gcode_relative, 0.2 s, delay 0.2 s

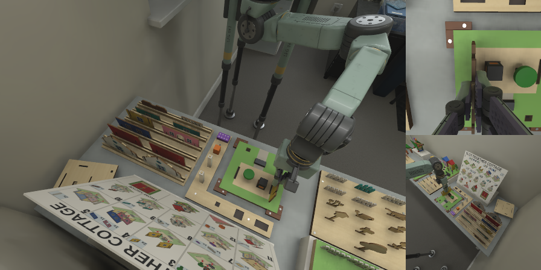R 730 250 86, 0 0 -100, -1 -100 0, 3. Base. Camera 1011 145 621, -50 -24 -83, -43 90 -1

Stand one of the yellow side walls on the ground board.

G91 G1 X0.0 Y-1.3 Z-2.1 A-0.4 B0.3 C0.1 S0.4
